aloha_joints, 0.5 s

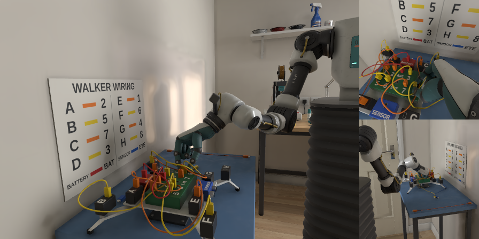R joints 27 9 79 -17 -65 84, 625 -366 96, 52 19 -83, 32 -95 -2, 3, tips 16 34 124, 17 60 126, 6 43 71, -10 40 64, -21 39 57. Torso joints 369. Base. Camera 1060 4 324, -74 -65 -16, -66 75 -4
[0.475, 0.165, 1.374, -0.305, -1.127, 1.470, 0.03, 0.016, 0.034, 0.124, 0.017, 0.060, 0.126, 0.006, 0.043, 0.071, -0.010, 0.040, 0.064, -0.021, 0.039, 0.057, 0.369, 0.000, 0.000, 0.000]

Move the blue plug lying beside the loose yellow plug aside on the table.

[0.411, 0.243, 1.615, -0.226, -1.394, 1.275, 0.04, 0.015, 0.033, 0.124, 0.015, 0.062, 0.125, 0.006, 0.044, 0.074, -0.010, 0.040, 0.066, -0.021, 0.039, 0.059, 0.369, 0.000, 0.000, 0.000]
